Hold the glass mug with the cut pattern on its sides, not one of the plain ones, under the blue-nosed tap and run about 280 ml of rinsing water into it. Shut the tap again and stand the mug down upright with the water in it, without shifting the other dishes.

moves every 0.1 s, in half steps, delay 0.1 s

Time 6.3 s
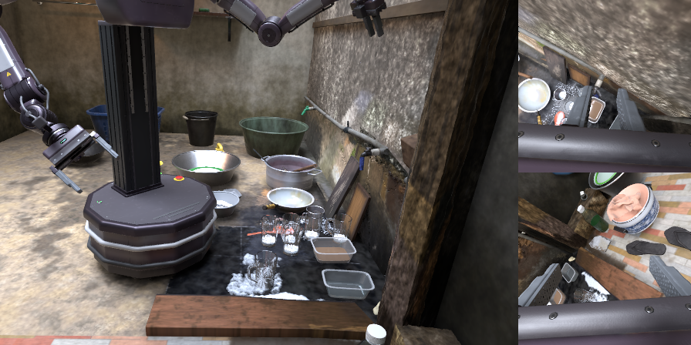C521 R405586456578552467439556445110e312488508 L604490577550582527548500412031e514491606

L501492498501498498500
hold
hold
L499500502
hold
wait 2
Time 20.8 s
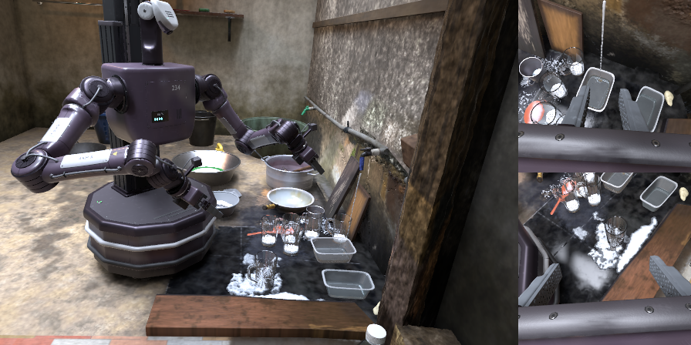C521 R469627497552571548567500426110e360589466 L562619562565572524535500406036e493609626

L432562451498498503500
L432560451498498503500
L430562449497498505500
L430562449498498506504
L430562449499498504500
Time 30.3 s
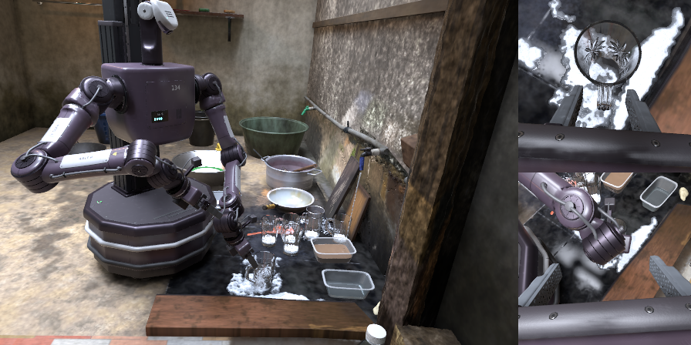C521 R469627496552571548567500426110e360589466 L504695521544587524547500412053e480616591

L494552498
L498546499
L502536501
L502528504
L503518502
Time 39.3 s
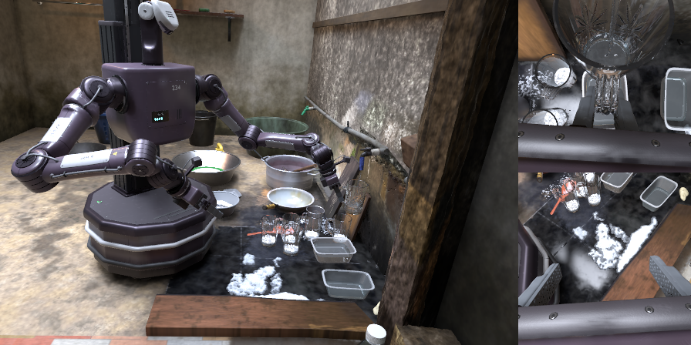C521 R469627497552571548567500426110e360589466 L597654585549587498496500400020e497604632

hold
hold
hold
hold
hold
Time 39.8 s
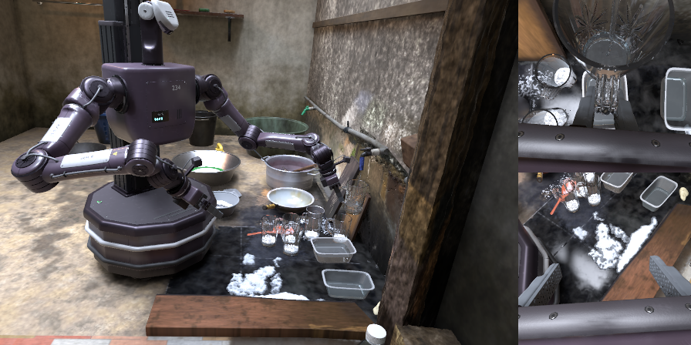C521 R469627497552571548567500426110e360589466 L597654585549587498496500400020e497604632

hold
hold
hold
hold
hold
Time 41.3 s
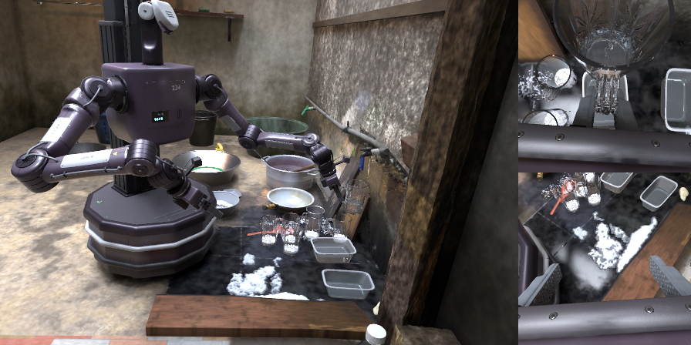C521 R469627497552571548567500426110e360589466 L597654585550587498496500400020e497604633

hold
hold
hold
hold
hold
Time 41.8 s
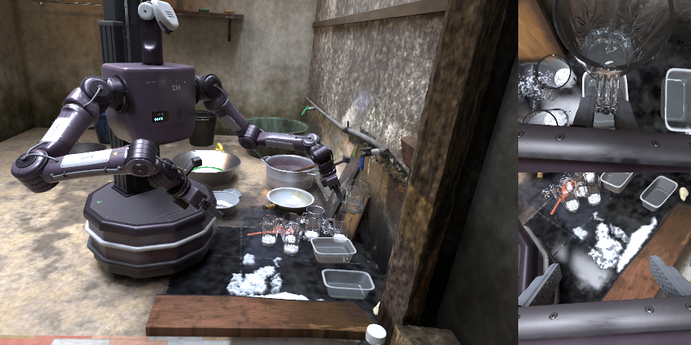C521 R469627497552571548567500426110e360589466 L597654585550587498496500400020e497604633

hold
hold
hold
hold
hold
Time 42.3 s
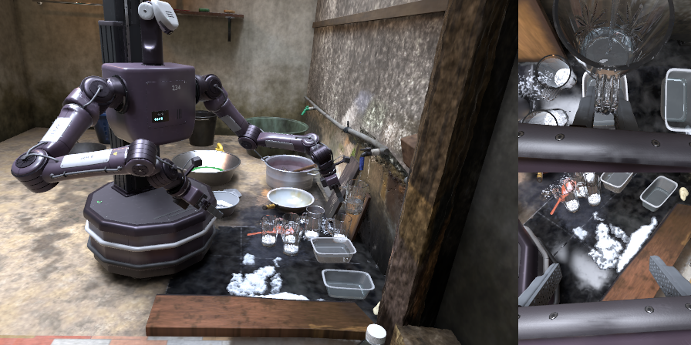C521 R469627497552571548567500426110e360589466 L597654585550587498496500400020e497604633

hold
hold
hold
hold
hold
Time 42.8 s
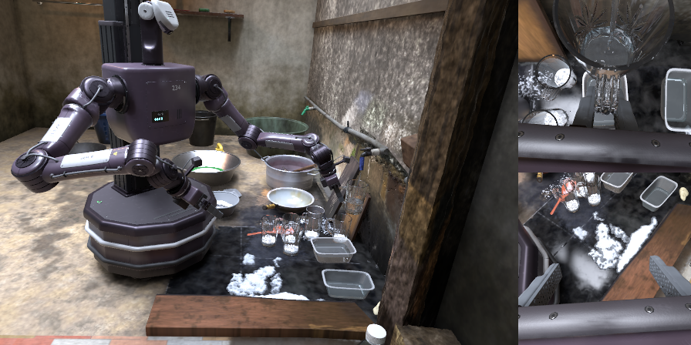C521 R469627497552571548567500426110e360589466 L597654585550587498496500400020e497604633

hold
hold
hold
hold
L497492501
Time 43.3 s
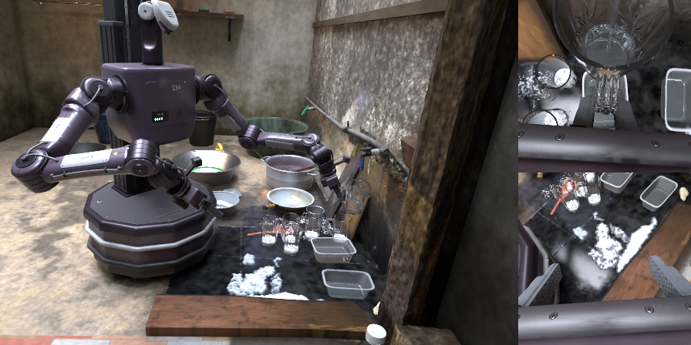C521 R469627497552571548567500426110e360589466 L597654585550587498496500400020e497604633

hold
hold
L500494500
hold
hold
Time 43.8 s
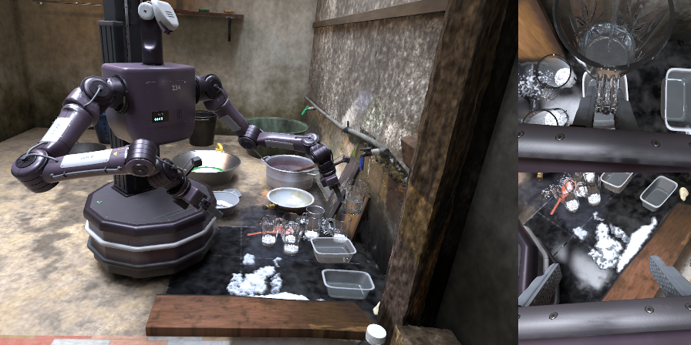C521 R469627497552571548567500426110e360589466 L597654585550587498496500400020e497604633

hold
hold
hold
hold
hold
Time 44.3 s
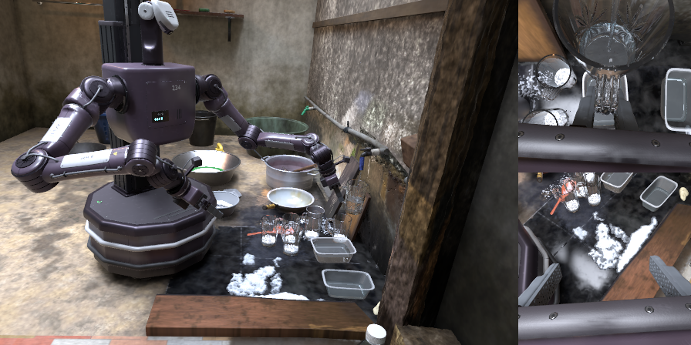C521 R469627497552571548567500426110e360589466 L597654585550587498496500400020e497604633

hold
hold
hold
hold
hold
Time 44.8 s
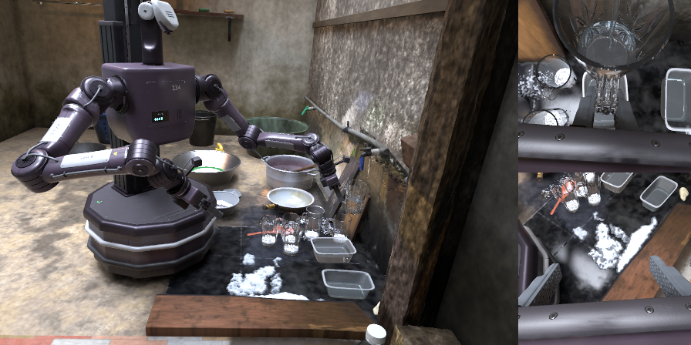C521 R469627497552571548567500426110e360589466 L597654585550587498496500400020e497604633

hold
hold
hold
hold
hold
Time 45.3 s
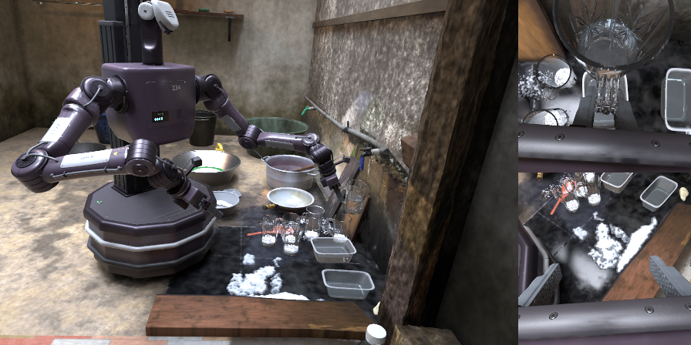C521 R469627497552571548567500426110e360589466 L597654585550587498496500400020e497604633

hold
hold
hold
hold
hold
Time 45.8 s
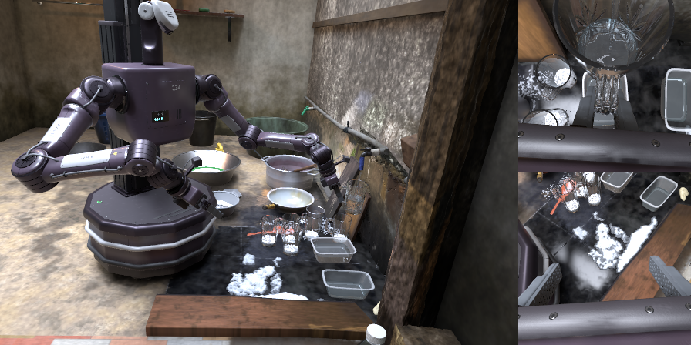C521 R469627497552571548567500426110e360589466 L597654585550587498496500400020e497604633

hold
hold
hold
hold
hold
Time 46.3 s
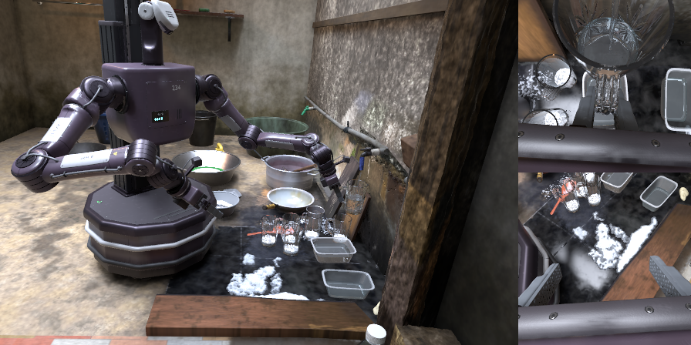C521 R469627497552571548567500426110e360589466 L597654585550587498496500400020e497604633

hold
hold
hold
hold
hold
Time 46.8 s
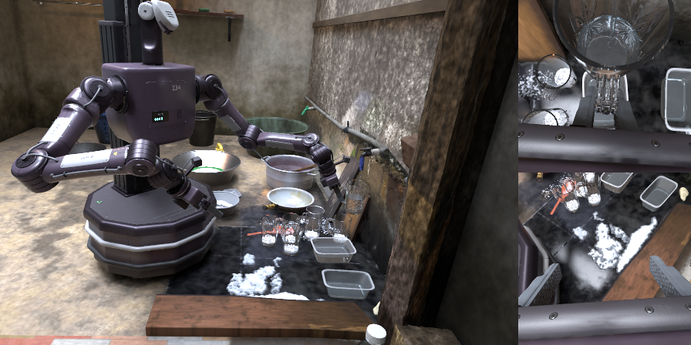C521 R469627497552571548567500426110e360589466 L597654585550587498496500400020e497604633

hold
hold
hold
hold
hold
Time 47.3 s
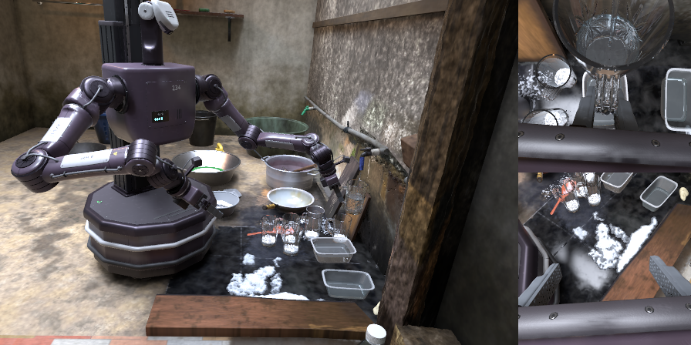C521 R469627497552571548567500426110e360589466 L597654585550587498496500400020e497604633

hold
hold
hold
hold
hold
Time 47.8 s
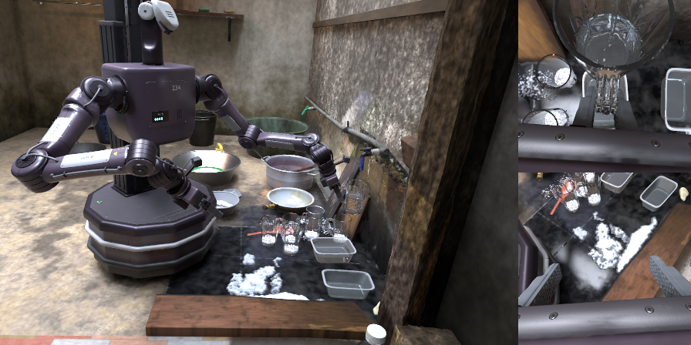C521 R469627497552571548567500426110e360589466 L597654585550587498496500400020e497604633

hold
hold
hold
hold
R505500503 L493492500
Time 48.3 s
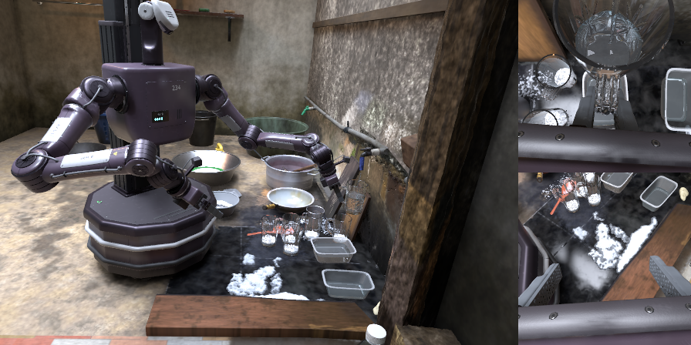C521 R469627497552571548567500426110e360589466 L597654585550587498496500400020e497604633

R512500508500498500500 L486492500499502497500
R520502516500496500500 L473492501499506497500
R528502522500494500500 L461492500499508497500e474514513
R535502524500494500500 L448492498501512498500
R536504525500494500500 L437492496499514497500
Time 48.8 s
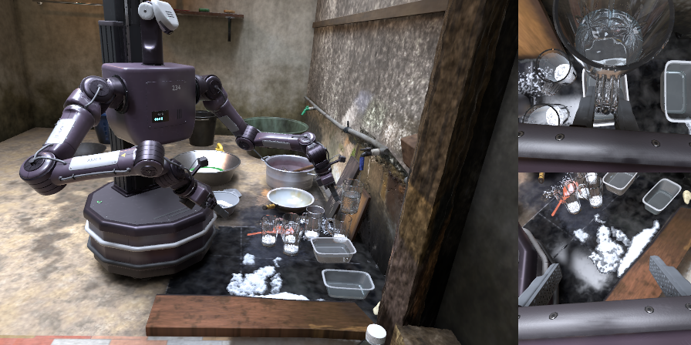C521 R473628500551571549569500428110e366591466 L591654585550587496492500400020e493606635

R536504525500494500500 L432490492499518497500
R535502524498494499500 L431492487499524497500
R536502522499494497500 L433494480499528497500e466506520
R537504523501494498500 L436494473501530498500
R536504525500494500500 L440494468499534497500
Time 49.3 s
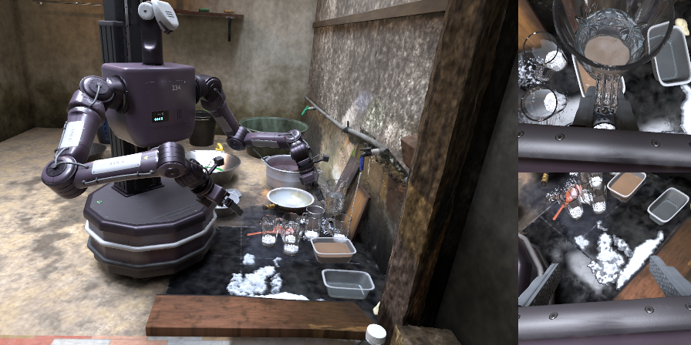C521 R485629507548571552574500433110e381593468 L571653581547587485469500405020e481610643

R535502524500494500500 L442494465498536499500
R535502524500494500500 L443494463498536499500e486498513
R536502525500494500500 L441494462499538497500e486500510
R536502525498494499500 L441496462499538497500e488498511
R535504524498496499500 L442496465499536497500e490496510
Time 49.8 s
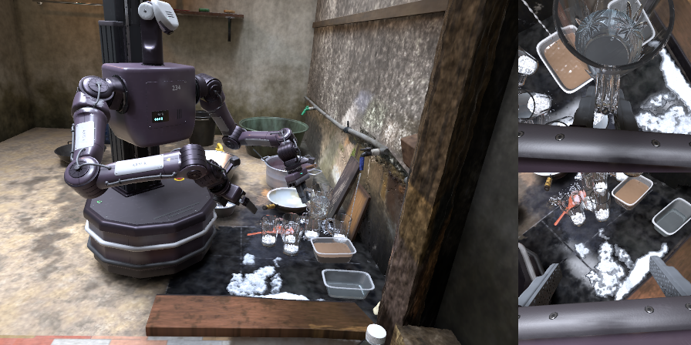C521 R495630514544571555578500438110e394593470 L555653571539587470438501421020e477609648

R535504524500496500500 L442494465497536498500e494494508
R535502524501494498500 L442494465497536498500e494496505
R536500525501494498500 L442494465498536499500e499498502
R536504525500494500500 L440494463498536499500e502500501
R536502522498494499500 L441494466497536498500e501498498
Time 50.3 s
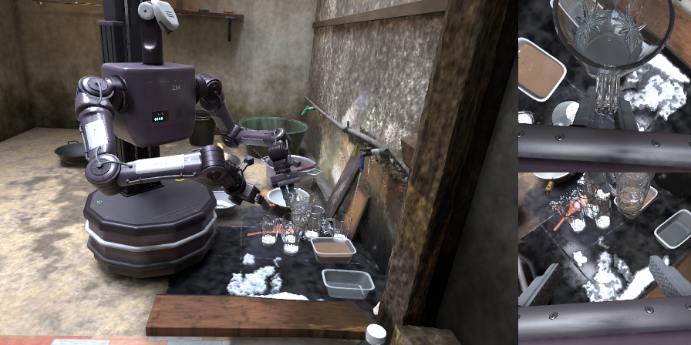C521 R505632520541570558581500441110e404592474 L540653562527587459417500445020e476608649

R535504524500494500500 L442494467497536498500
R533506526500496500500 L447494468497534498500e515488503
R531514529500496500500 L450494470498532499500e526482508
R528522529 L457494478498526499500e519488504
R524530532 L466494482498520499500e508496498
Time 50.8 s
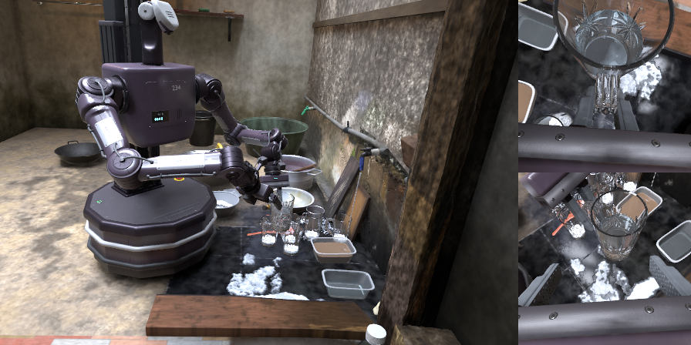C521 R516635528538571560584501446110e417589481 L524653553511587452402501478020e481606650

R520536534 L477494487496514499500e508494498
R520538534 L486494493496508499500e509490504
R517534531 Le505494503
R515526525 L498494499
R509518516
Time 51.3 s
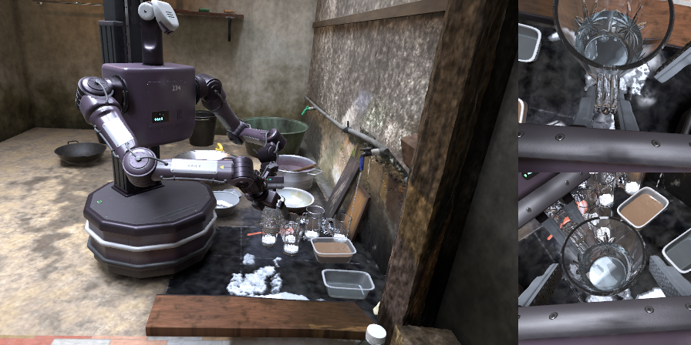C521 R522645537538571560584501446110e422591488 L520653550507587451401501488020e483604650

R503508509 L498494499497500501500
R502502504
L500494500496500499500
hold
hold
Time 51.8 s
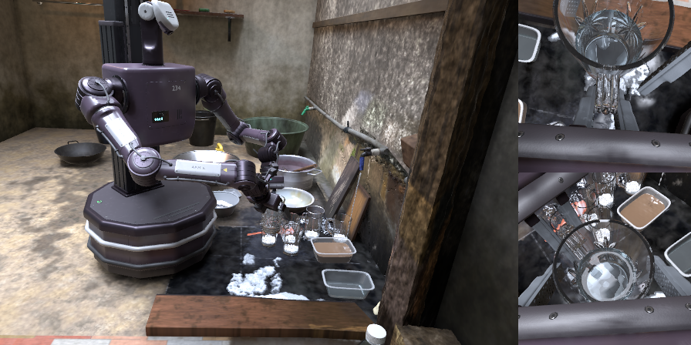C521 R523647539538571560584500446110e423591489 L520653550506587450401500488020e483605651

L498494499
hold
hold
hold
R497498501500500500460
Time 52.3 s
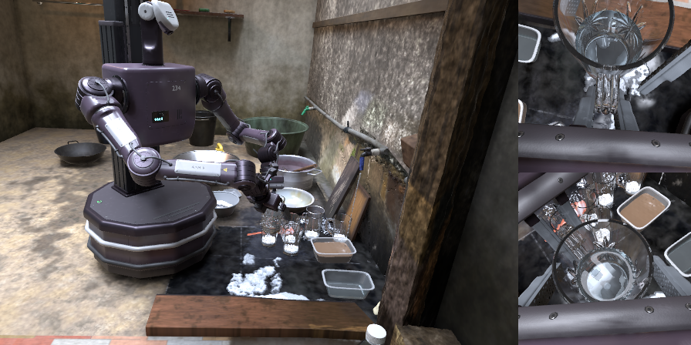C521 R523647539538571560584500446110e423591489 L519653550506587450401500488020e483605651

R497498501500500500460
R499498502498500499460
hold
hold
R498498499500500500460
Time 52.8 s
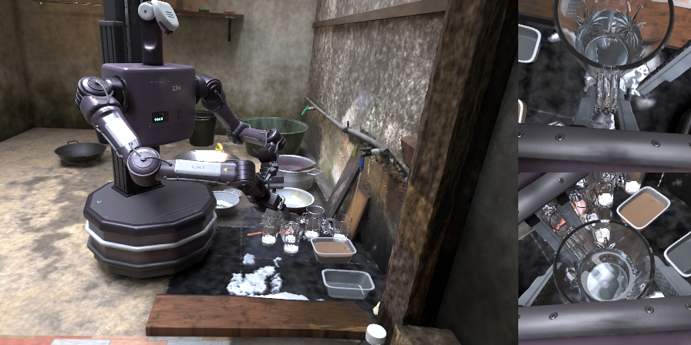C521 R523647539538571559584500446093e423591489 L519653550506587450401500487020e483605651

R498498499500500500460
R497498501501498498490
R497498501501498498490
R497498501500500500490
hold
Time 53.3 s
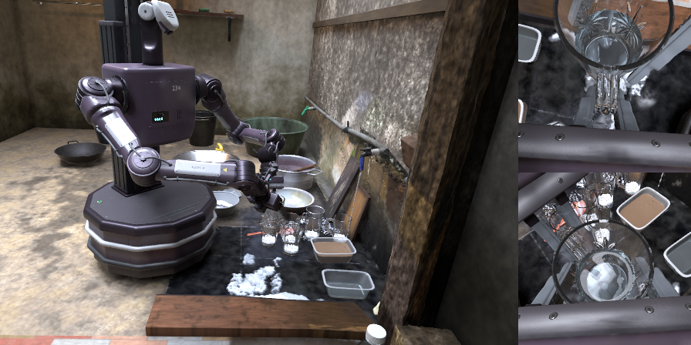C521 R523647539538571560584500446080e423591489 L519653550507587451401500487020e483605651

L500494500497500501500
hold
hold
hold
hold
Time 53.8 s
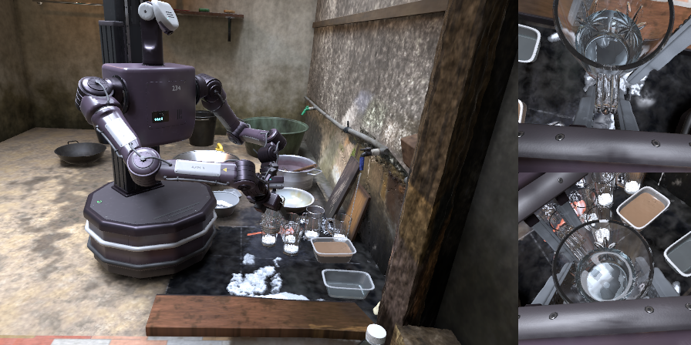C521 R523647539538571559584500446080e423591489 L519653550506587450401500488020e483604651

L501496498500500500526
hold
L500496500
hold
hold
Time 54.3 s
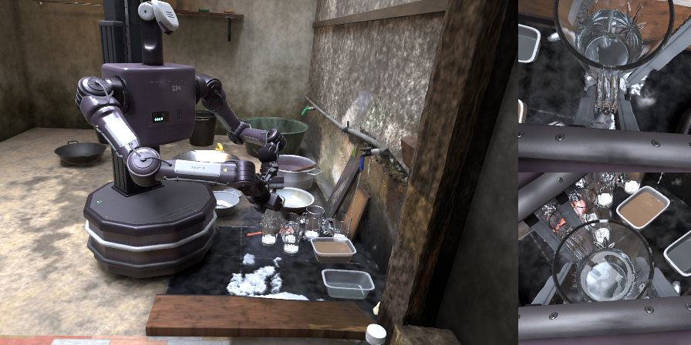C521 R522648539538571559584500446080e423591489 L520653550506587451401500488027e483604650

hold
L496498502
L497490505e505488506
L498478510e516474516
L496458519e530454530
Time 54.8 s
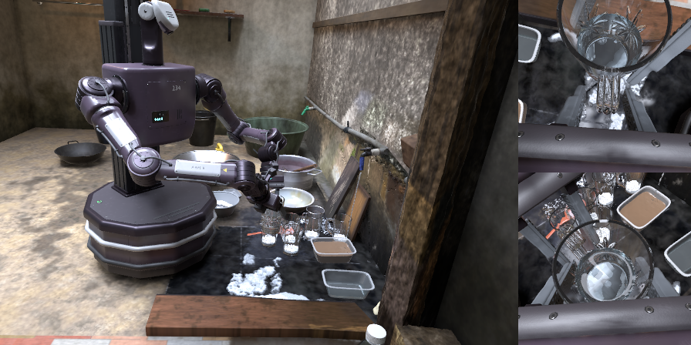C521 R523648539538571559584500446080e423591489 L519652551506587450401500488046e485602652

L496442527e540434540
L498430530500498500500e541418546
L502426533500496500500e532416542
L511432527498490499500e516442530
R498494499 L523444523498482499497e505462521
